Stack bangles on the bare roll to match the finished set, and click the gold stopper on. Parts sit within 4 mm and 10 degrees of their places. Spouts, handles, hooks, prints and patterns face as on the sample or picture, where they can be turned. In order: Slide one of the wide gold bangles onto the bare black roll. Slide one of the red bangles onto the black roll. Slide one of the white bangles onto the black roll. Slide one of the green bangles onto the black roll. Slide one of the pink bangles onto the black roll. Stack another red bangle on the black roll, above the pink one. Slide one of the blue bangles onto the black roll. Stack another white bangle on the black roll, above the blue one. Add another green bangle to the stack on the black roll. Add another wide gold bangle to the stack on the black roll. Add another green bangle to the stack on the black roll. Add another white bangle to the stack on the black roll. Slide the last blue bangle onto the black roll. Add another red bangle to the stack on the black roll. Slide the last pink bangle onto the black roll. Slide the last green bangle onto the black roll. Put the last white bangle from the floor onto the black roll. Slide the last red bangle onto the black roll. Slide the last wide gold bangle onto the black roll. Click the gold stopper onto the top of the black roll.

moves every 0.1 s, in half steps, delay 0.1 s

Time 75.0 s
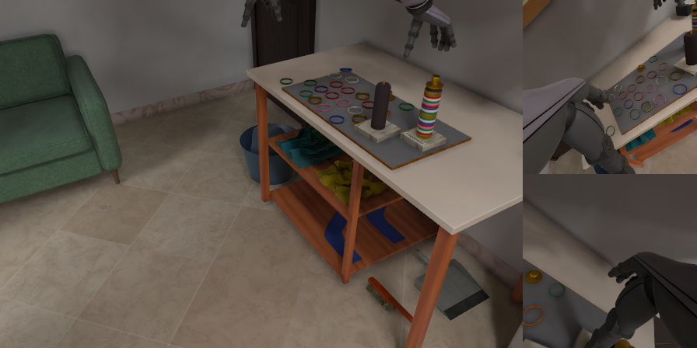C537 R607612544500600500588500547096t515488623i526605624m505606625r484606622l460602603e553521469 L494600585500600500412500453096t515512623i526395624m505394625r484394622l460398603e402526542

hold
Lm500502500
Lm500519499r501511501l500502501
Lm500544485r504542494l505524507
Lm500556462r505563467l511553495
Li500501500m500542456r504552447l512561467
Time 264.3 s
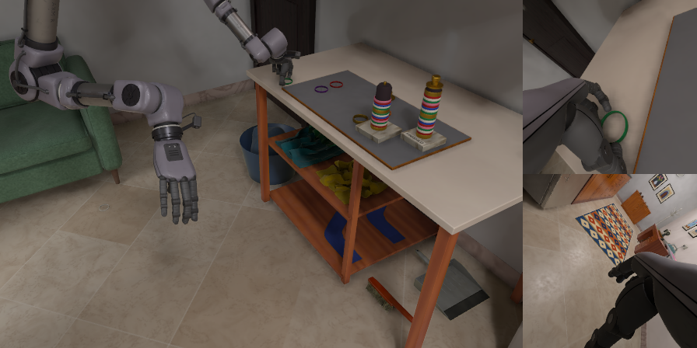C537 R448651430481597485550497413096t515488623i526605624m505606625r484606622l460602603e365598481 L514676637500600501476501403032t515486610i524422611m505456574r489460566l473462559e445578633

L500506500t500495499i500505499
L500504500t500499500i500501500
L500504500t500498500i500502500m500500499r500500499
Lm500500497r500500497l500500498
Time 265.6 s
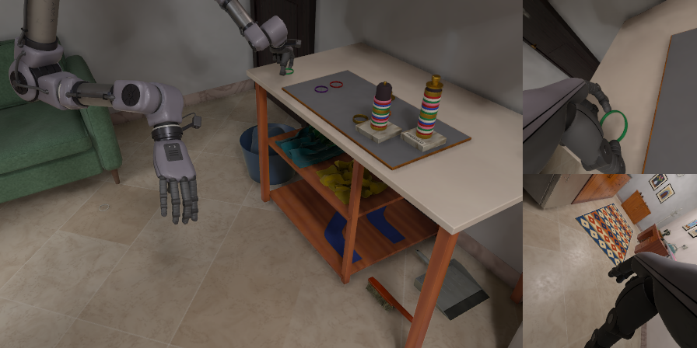C537 R448651430481597485550497413096t515488623i526605624m505606625r484606622l460602603e365598481 L515663635500600501473501404028t515483609i524424610m505456568r488459560l473461554e449568642

L550440424500530500500
L555456416500536500500
L560468413498536500500
L563472408498538500500
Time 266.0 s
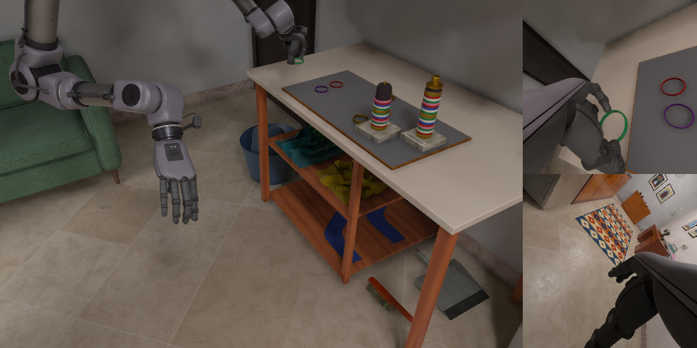C537 R448651430481597485550497413096t515488623i526605624m505606625r484606622l460602603e365598481 L525649621500600501454501411027t515483609i524424610m505456567r488459560l473461554e454567644

L561474409500536500500
L561474407500536500500
L560474411500532500500
L562474411500532500500
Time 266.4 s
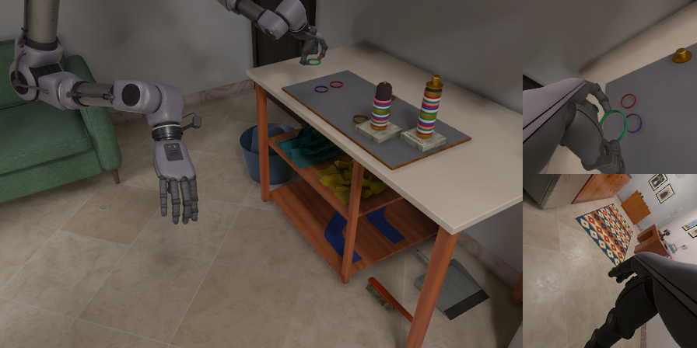C537 R448651430481597485550497413096t515488623i526605624m505606625r484606622l460602603e365598481 L537643601499600501432500427027t515483609i524424610m505456567r488459560l473461554e454583631

L560474411498530500500
L560474411498530500500
L561474409500530500500
L561474409500528498500
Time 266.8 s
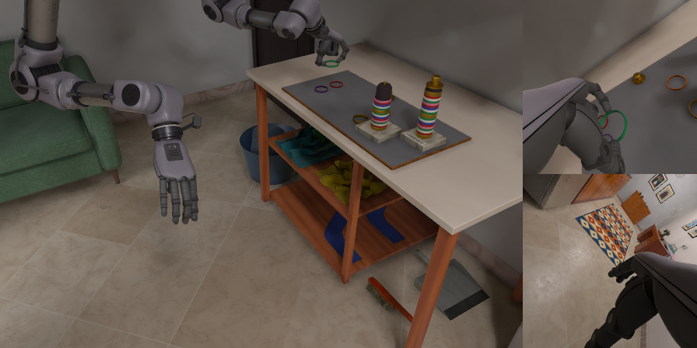C537 R448651430481597485550497413096t515488623i526605624m505606625r484606622l460602603e365598481 L550637582499600500417499444027t515483609i524424610m505456567r488459560l473461554e460596612

L561474409500526498500
L561474409500526500500
L560478411500522500500
L561482409498520500500
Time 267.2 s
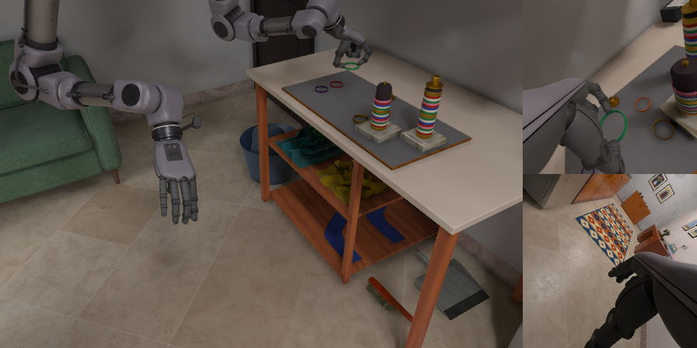C537 R448651430481597485550497413096t515488623i526605624m505606625r484606622l460602603e365598481 L563632563500600501408500461027t515483609i524424610m505456567r488459560l473461554e470604590

L561490407498514500500
L558496411500510498500
L550502422
L541508438
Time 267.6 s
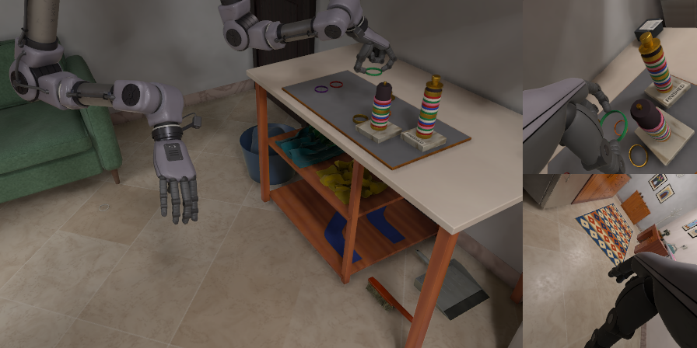C537 R448651430481597485550497413096t515488623i526605624m505606625r484606622l460602603e365598481 L576629544500600501404500471027t515483609i524424610m505456567r488459560l473461554e481604569

L522518465498500500500
L506524491
L498518502
hold
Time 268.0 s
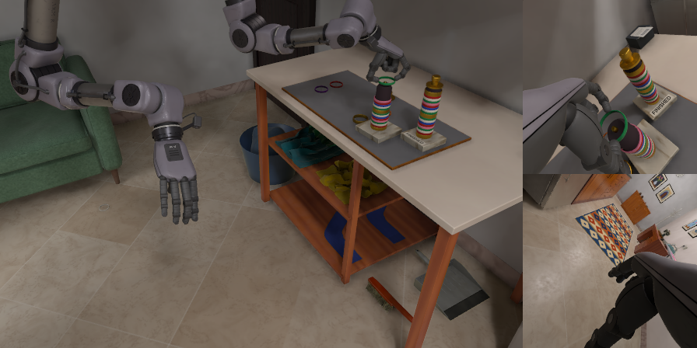C537 R448651430481597485550497413096t515488623i526605624m505606625r484606622l460602603e365598481 L581633535500600500404500472027t515483609i524424610m505456567r488459560l473461554e485602560

hold
hold
hold
L500506502494500499500
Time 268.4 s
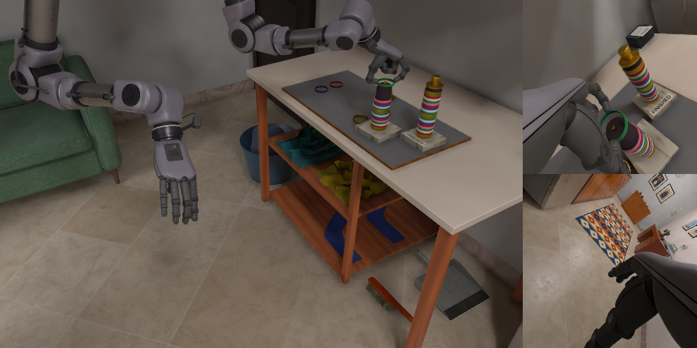C537 R448651430481597485550497413096t515488623i526605624m505606625r484606622l460602603e365598481 L581633536500600500404500472027t515483609i524424610m505456567r488459560l473461554e484602561

L500510502488500498500
L497516504476500496500
L497518504467498494500
L499520504463498493500
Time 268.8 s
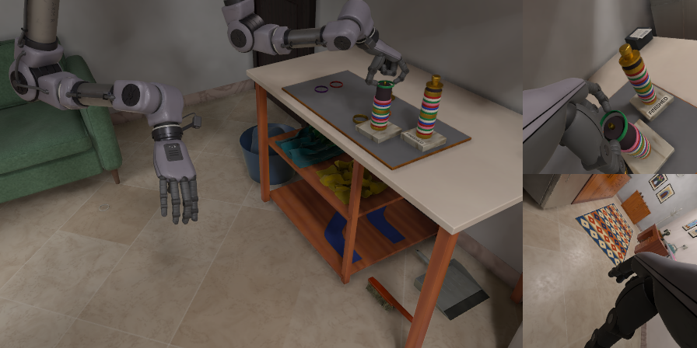C537 R448651429481597485550497413096t515488623i526605624m505606625r484606622l460602603e365598481 L581635535502600491404499472027t515483609i524424610m505456567r488459560l473461554e483603565

L500518502463500493500
L500518502463500491500i500503500
L500520502461498493500t501496499
L499522504461498493500
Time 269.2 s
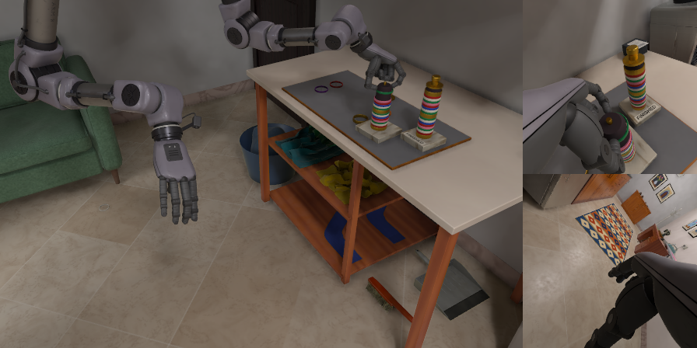C537 R448651430481597485550497413096t515488623i526605624m505606625r484606622l460602603e365598481 L581639535507593465404496472025t515482609i523427609m505456567r488459560l473461554e479604577

L500520502463498493500
L500524502463498493500
L500526500463496493500
L500518500476498496500
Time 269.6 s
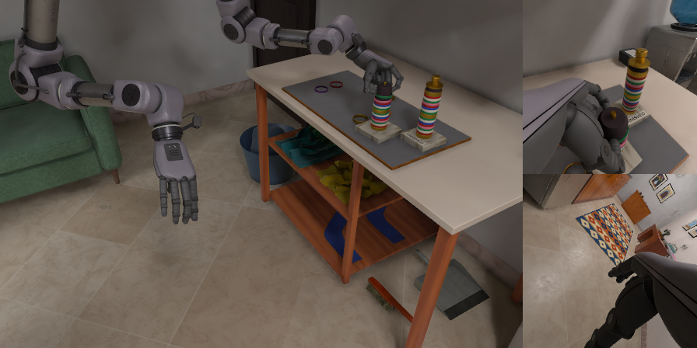C537 R448651430481597485550497413096t515488623i526605624m505606625r484606622l460602603e365598481 L581642535511580441404493472025t515482609i523428609m505456567r488459560l473461554e476603588

L500508500
L500506500500500500500
hold
hold
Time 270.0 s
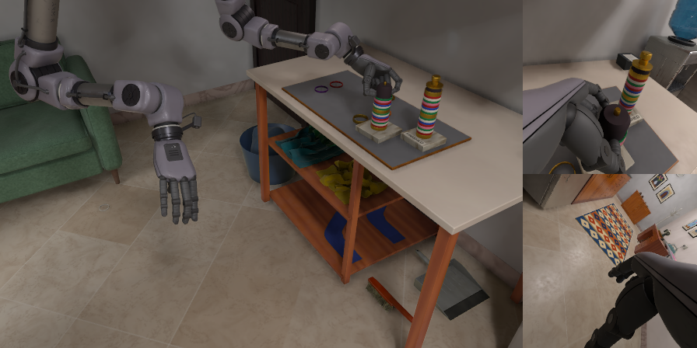C537 R448651430481597485550497413096t515488623i526605624m505606625r484606622l460602603e365598481 L582644534514573433404493472025t515482609i523428609m505456567r488459560l473461554e475603591

L500508498t500497499i500501500
L498508502502500502500t500499500
L491506519t500501500i500499500
L481504539504498503500
L464504555515496505500t500501500
L453506551527496507500t500502500i500498501
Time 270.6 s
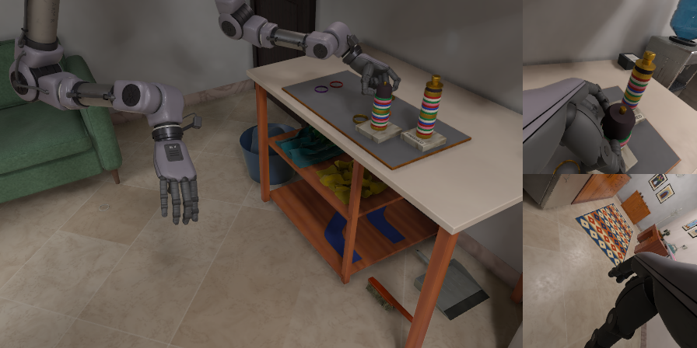C537 R448651429481597485550497413096t515488623i526605624m505606625r484606622l460602603e365598481 L580644538514573433404492472026t515483609i523428608m505456567r488459560l473461554e473602595

L454506530535494508500t500504502i500495503m500500503r500501503l500501502
L459508515537492509500t500504503i500493504m500500505r500501504l500501504
L460510509539492509500m500500505r500501505l500501504
L460512509539492511500m500500504l500500503
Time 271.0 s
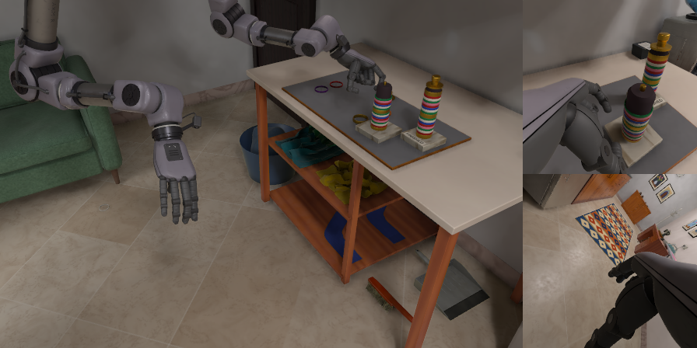C537 R448651430481597485550497413096t515488623i526605624m505606625r484606622l460602603e365598481 L571646546512587452406494466032t515487610i524423611m505456570r489460562l473462556e466603595

L460512507539492511500r500500502
L460512505537492511500l500500501
L460512507536492513500
L462512508534490512500
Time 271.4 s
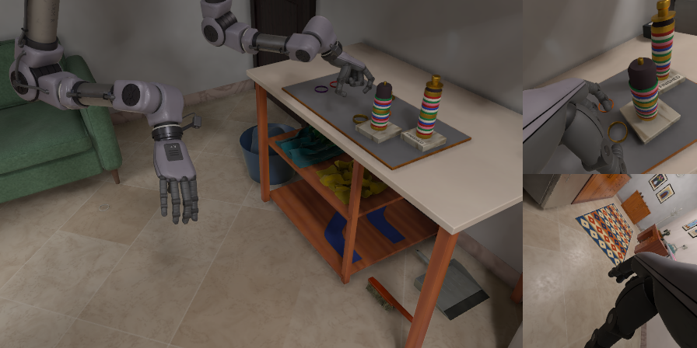C537 R448651430481597485550497413096t515488623i526605624m505606625r484606622l460602603e365598481 L562649549508597477409498459034t515488612i524420613m505456574r489460566l473462559e461605584

L471508505530492511500
L477508502523494510500
L487504502513498504500
hold
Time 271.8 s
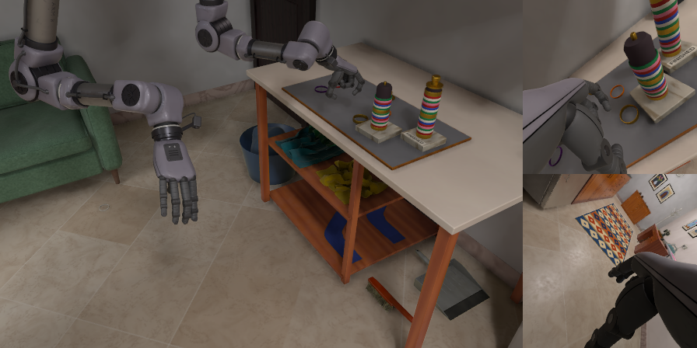C537 R448651429481597485550497413096t515488623i526605624m505606625r484606622l460602603e365598481 L555650551500600498411500454034t515488612i524420613m505456574r489460566l473462559e458606574

L500500502500500500500
hold
hold
Li499508503m500505502
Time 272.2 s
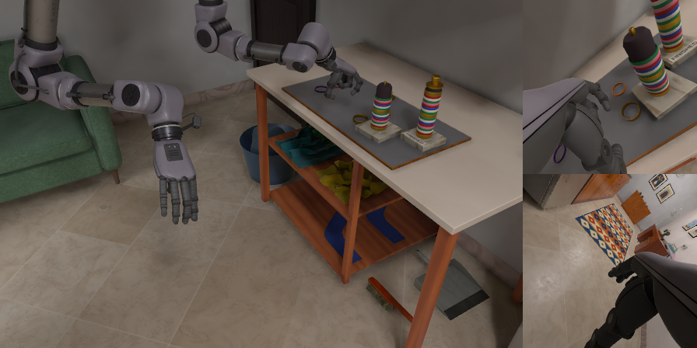C537 R448651430481597485550497413096t515488623i526605624m505606625r484606622l460602603e365598481 L554651552500600501411500454034t515488612i524420613m505456574r489460566l473462559e457606573

Lm500501506
Li499508503m500496511
Li499508502m500495511
Li499508502m500494511
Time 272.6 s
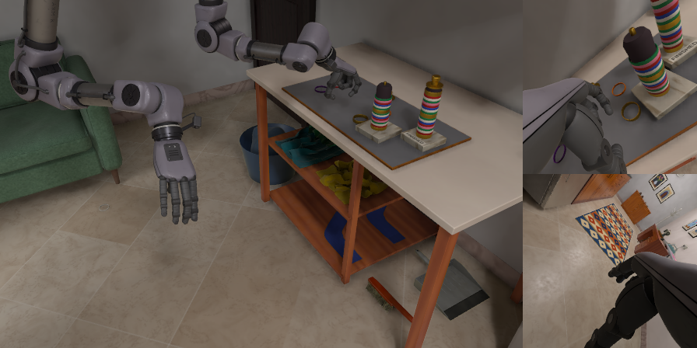C537 R448651430481597485550497413096t515488623i526605624m505606625r484606622l460602603e365598481 L554651552500600500411500454030t515488612i523428616m505458580r489460566l473462559e457606573

Li499508502m500493510
Li499508501m500492510
Li499508501m500491510
Li499508501m500490509
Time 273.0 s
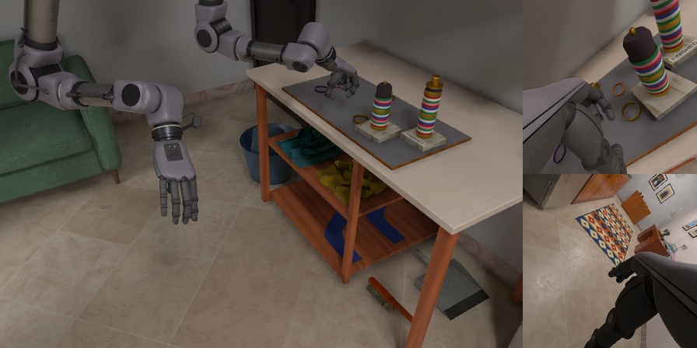C537 R448651430481597485550497413096t515488623i526605624m505606625r484606622l460602603e365598481 L554651552500600500411500454030t515488612i522437618m505449594r489460566l473462559e457606573

Li499508500m500489509
Li499508500m500488508
Li499508500m500487507
Li499509499m500486506
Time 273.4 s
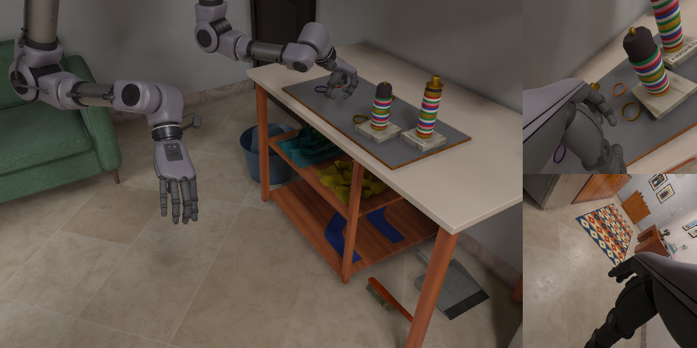C537 R448651430481597485550497413096t515488623i526605624m505606625r484606622l460602603e365598481 L555651552500600500411500454031t515488612i521447619m505436606r489460566l473462559e457606573

Lm500486505 B498500504
Lm500485504 B495501512
Li500502499m500484503 B490501521
Lm500484502 B486502529
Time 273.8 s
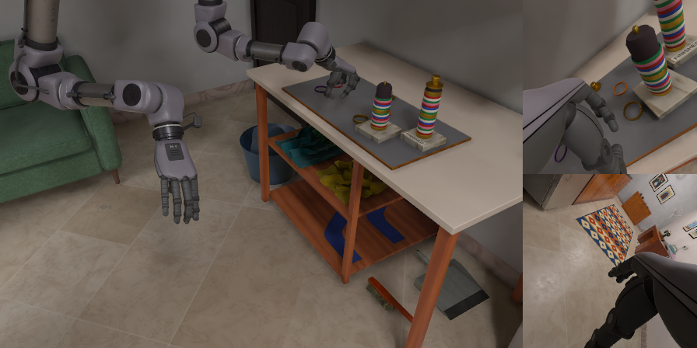C537 R449651430481597485551497414096t515488623i526605624m505606625r484606622l460602603e365598480 L554651554500600500412500452036t515488612i520456618m505419613r489460566l473462559e456606574

Lm500483501 B482502538
Lm500485500 B479503546
Lm500488500 B476503552
Lm500491501 B472503559
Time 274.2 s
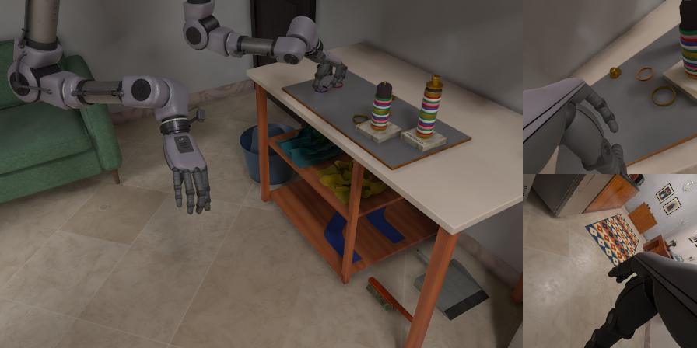C537 R453651438483597483560497420096t515488623i526605624m505606625r484606622l460602603e365598479 L545651572500600500418500443046t515488612i520457618m505398615r489460566l473462559e446606582

Lm500493501 B469503566
Lm500494501 B467503570
Lm500494501 B464503577
Lm500494501 B462503580
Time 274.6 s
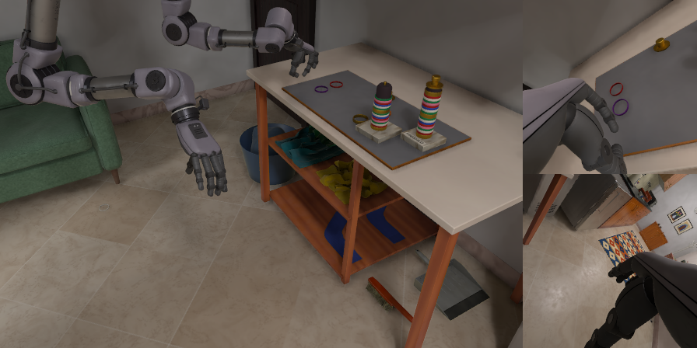C537 R460651453486597480574497432096t515488623i526605624m505606625r484606622l460602603e366598477 L525651601500600500429500429051t515488612i520457618m505387616r489460566l473462559e426606592

Lm500494501 B462503582
Lm500494500 B461503585
Lm500494500 B460502586
Lm500494500 B460503584
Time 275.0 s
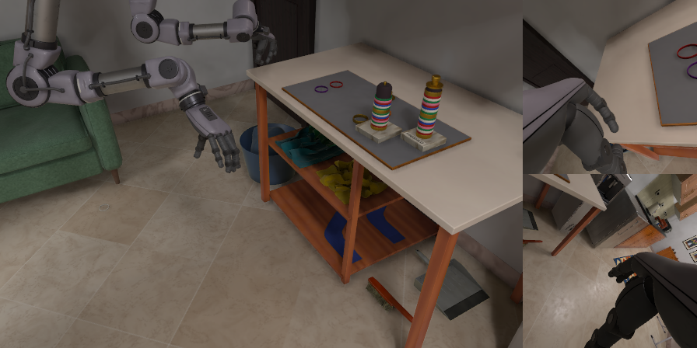C537 R464651473491597477588497452096t515488623i526605624m505606625r484606622l460602603e367598474 L492651633500600500449500414055t515488612i520457618m505379617r489460566l473462559e397606600

Lm500494500 B460503584
Lm500494499 B461503584
Lm500494498 B463503580
L503500496m500493498 B464503578
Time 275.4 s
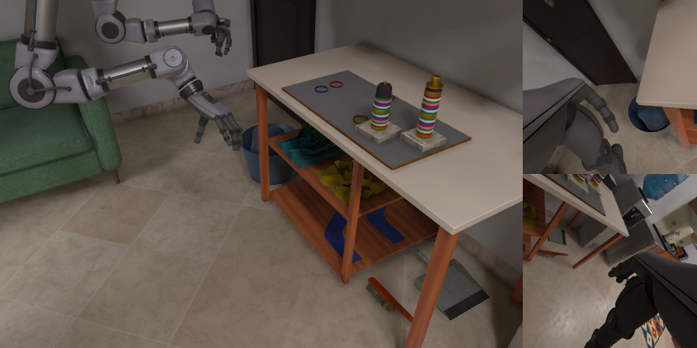C537 R463651494497597476597497475096t515488623i526605624m505606625r484606622l460602603e369598471 L450651656500600500471500404059t515488612i520457618m505371617r489460566l473462559e367606601

Lm500494498 B466503573
Lm500495498 B468503569
Lm500495498 B470503563
Lm500495498 B474502556
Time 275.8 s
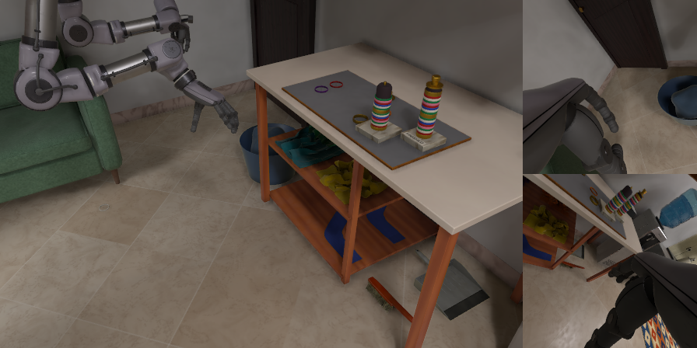C537 R458651512502597476600497497096t515488623i526605624m505606625r484606622l460602603e371598469 L411651667500600500492500400062t515488612i520457618m505364614r489460566l473462559e341606596

Lm500495498 B477502550
Lm500495497 B481502542
B484502533
B488502525
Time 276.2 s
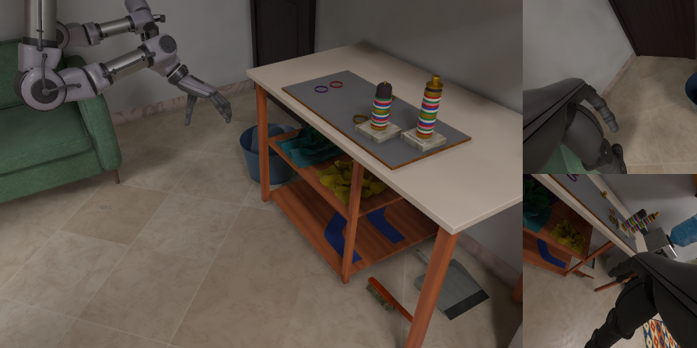C537 R452651523506597476599497511096t515488623i526605624m505606625r484606622l460602603e373598467 L383651669500600500507500400066t515488612i520457618m505357611r489460566l473462559e325606588

B492501516
B497501507
hold
hold
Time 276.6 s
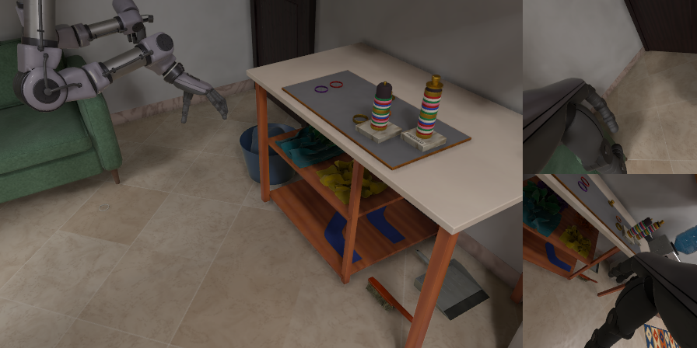C537 R450651526507597477599497517096t515488623i526605624m505606625r484606622l460602603e373598467 L373651669500600500513500401067t515488612i520457618m505355610r489460566l473462559e319606585

hold
hold
hold
hold
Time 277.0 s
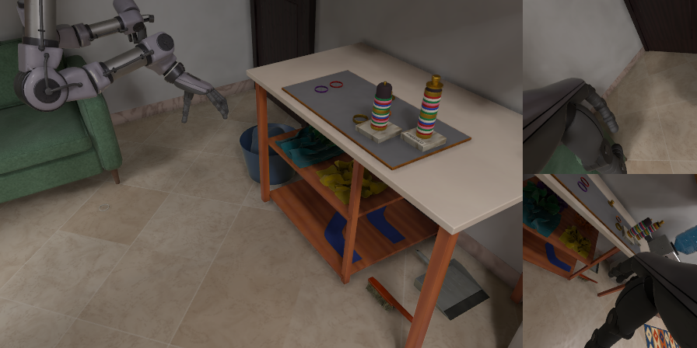C537 R450651527507597477599497516096t515488623i526605624m505606625r484606622l460602603e373598467 L373651669500600500513500401067t515488612i520457618m505355610r489460566l473462559e319606586

R500502500 L500502500
R500508500e500508500 L500508500e500508500
R500518500e500518500 L500518500e500518500
R500528500e500530500 L500526500e500530500
R500536500e500538500 L500536500e500538500
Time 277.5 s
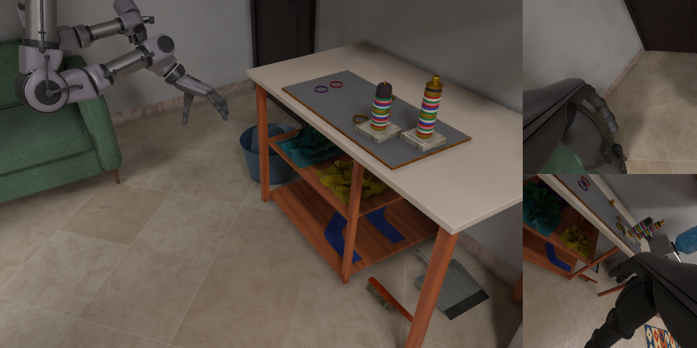C537 R450653527507597477599497517096t515488623i526605624m505606625r484606622l460602603e373599467 L373653669500600500513500401067t515488612i520457618m505355610r489460566l473462559e319607586

R500544500e500542500 L500546500e500542500
R500552500e498542502 L500554500e500542500
R500552500e497542504 L500550500e500542500
R500548500e498544502 L500546500e500542500
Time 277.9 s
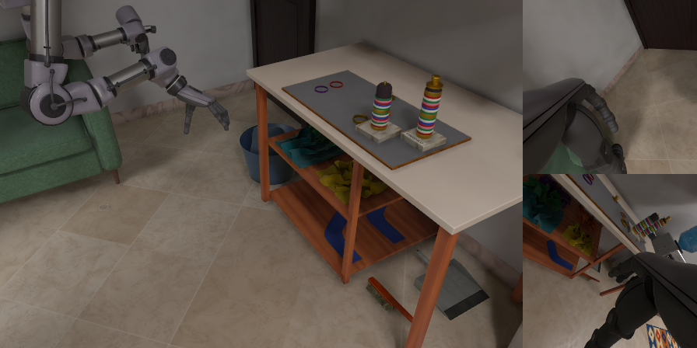C537 R450662527507597477599497517096t515488623i526605624m505606625r484606622l460602603e373608467 L373662669500600500513500401067t515488612i520457618m505355610r489460566l473462559e319616586

R500542500e500542500 L500542500e500542500
R500538500e500542498 L500540500e500542500
R500540500e500542500 L500540500e500542500
R500540500e500542500 L500540500e500542500
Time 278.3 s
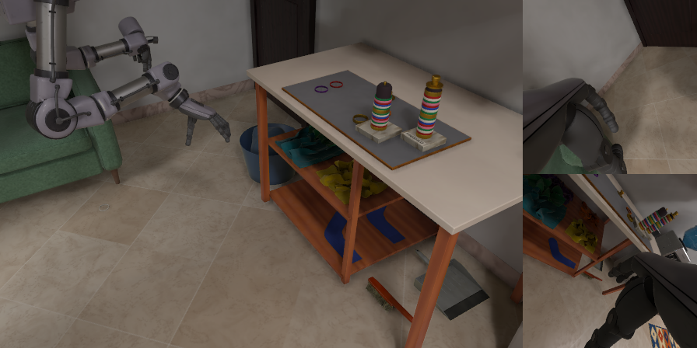C537 R450671527507597477599497516096t515488623i526605624m505606625r484606622l460602603e373617467 L373671669500600500513500401067t515488612i520457618m505355610r489460566l473462559e319625586

R500542500e500542500 L500542500e500542500
R500540500e500542500 L500542500e500542500
R500542500e500542500 L500542500e500542500
R500540500e500542500 L500540500e500542500
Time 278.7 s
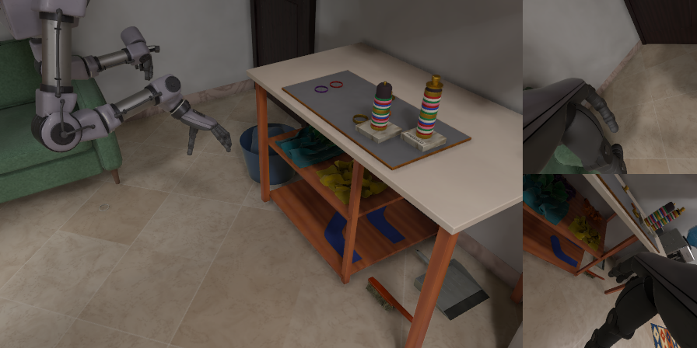C537 R450680527507597477599497516096t515488623i526605624m505606625r484606622l460602603e373625467 L373680669500600500513500401067t515488612i520457618m505355610r489460566l473462559e319634586

R500542500e500542500 L500542500e500542500
R500542500e500542500 L500542500e500542500
R500544500e500544500 L500542500e500542500
R500542500e500544500 L500540500e500544500
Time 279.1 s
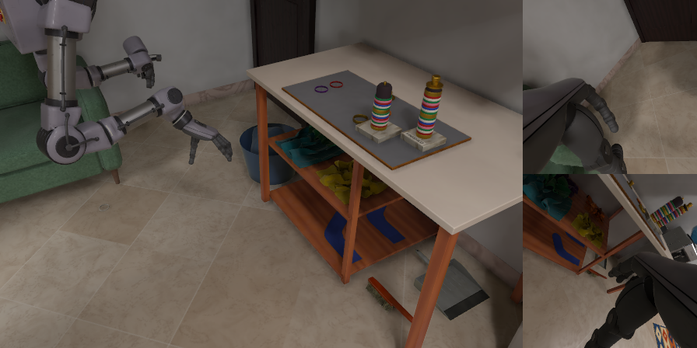C537 R450689527507597477599497517096t515488623i526605624m505606625r484606622l460602603e373634467 L373689669500600500513500401067t515488612i520457618m505355610r489460566l473462559e319642586

R500540500e500542500 L500540500e500542500
R500540500e500542500 L500542500e500542500
R500542500e500542500 L500542500e500542500
R500542500e500542500 L500542500e500542500
